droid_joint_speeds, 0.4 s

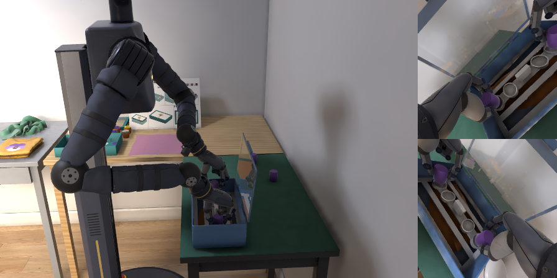R joints -38 24 6 122 30 -48 -12, 298 -280 82, -1 0 -100, 96 29 -1, 27, tips 15 26 124, 24 68 125, 6 67 125, -10 42 56, -22 42 51. L joints 39 16 -100 107 -1 -78 84, 330 -56 82, -1 0 -100, -94 34 1, 27, tips 15 -24 124, 25 -65 126, 6 -66 125, -10 -42 56, -22 -42 51. Torso joints 858. Base. Camera 102 -1249 765, 16 91 -38, 98 -18 -1

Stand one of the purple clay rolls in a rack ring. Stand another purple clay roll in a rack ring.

[0.04, -0.02, -0.05, -0.13, -0.01, 0.10, -0.04, 0.87, 0.000, 0.000, 0.000, 0.000, 0.000, 0.000, 0.000, 0.000, 0.000, 0.000, 0.000, 0.000, 0.000, 0.000, 0.000, -0.05, -0.02, -0.01, -0.12, -0.05, 0.10, 0.02, 0.87, 0.000, 0.000, 0.000, 0.000, 0.000, 0.000, 0.000, 0.000, 0.000, 0.000, 0.000, 0.000, 0.000, 0.000, 0.000, 0.000, 0.000, 0.000, 0.000]
